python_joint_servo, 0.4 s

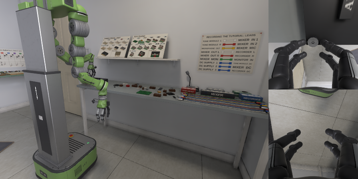R joints 101 -18 4 97 149 100 36, 36 -435 660, 0 0 -100, 98 22 0, 60, tips 18 -38 147, 18 38 147, -18 38 147, -18 -38 147. L joints 1 24 20 63 126 135 126, 595 220 867, 0 7 -100, -100 4 0, 34, tips 19 25 146, 18 -25 146, -18 -25 146, -18 25 147. Torso joints 730. Base. Camera -655 -1023 1107, 88 42 -24, 44 -90 2
right.servo_j([1.763, -0.315, 0.077, 1.685, 2.609, 1.741, 0.625])
right.gripper.move(0.060)
right.move_thumb(0.018, -0.038, 0.147)
right.move_index(0.018, 0.038, 0.147)
right.move_middle(-0.018, 0.038, 0.147)
right.move_ring(-0.018, -0.038, 0.147)
left.servo_j([0.011, 0.413, 0.350, 1.098, 2.192, 2.354, 2.196])
left.gripper.move(0.034)
left.move_thumb(0.019, 0.025, 0.146)
left.move_index(0.018, -0.025, 0.146)
left.move_middle(-0.018, -0.025, 0.146)
left.move_ring(-0.018, 0.025, 0.147)
torso.move(0.730)
base.move(0.000, 0.000, 0.000)

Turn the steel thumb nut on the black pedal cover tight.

right.move_thumb(0.018, -0.039, 0.147)
left.servo_j([0.009, 0.440, 0.287, 1.144, 2.124, 2.465, 2.824])
left.gripper.move(0.024)
left.move_thumb(0.019, 0.020, 0.146)
left.move_index(0.018, -0.019, 0.146)
left.move_middle(-0.018, -0.021, 0.146)
left.move_ring(-0.018, 0.020, 0.147)
